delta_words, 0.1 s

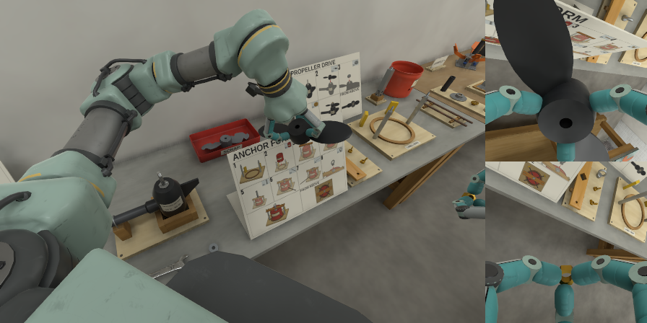R 427 354 223, 2 78 62, 93 -24 27, 11, tips 0 -13 132, 12 7 133, -13 5 132. L 134 338 403, 47 86 18, 17 -29 94, 47, tips 0 32 137, 27 -16 134, -27 -16 134. Base. Head 25 48. Camera 697, 0 75 67, 100 0 0

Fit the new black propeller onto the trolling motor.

R right 1 near 1 close 11t500503498i495498497m506496496 L right 1 up 1 near 1 close 15t500489495i487508494m512507495 B498503556 E500500
